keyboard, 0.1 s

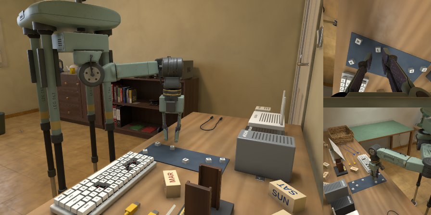R 36 281 745, 0 100 0, 99 0 -14, 26. Base. Camera 1061, 0 23 97, 100 0 0

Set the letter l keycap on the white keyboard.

> d1 f2
